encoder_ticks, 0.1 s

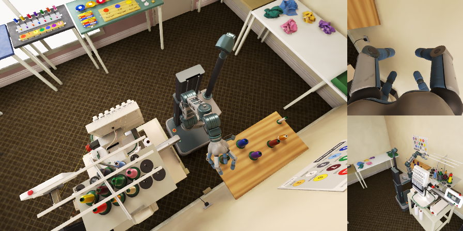R joints 67 -65 -18 79 6 62 40, 525 -193 407, 83 -9 -55, 33 -73 60, 75, tips 0 -47 158, 47 0 158, 0 47 158, -47 0 157. Torso joints 591. Base. Camera 480 -475 1338, -33 18 -93, 45 89 1
2816,1311,1842,2952,2112,2754,2507,75,0,-47,158,47,0,158,0,47,158,-47,0,157,591,0,0,2048

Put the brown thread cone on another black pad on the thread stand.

2840,1230,1859,3010,2018,2664,2568,76,0,-47,157,47,0,158,0,47,158,-47,0,157,591,0,0,2048
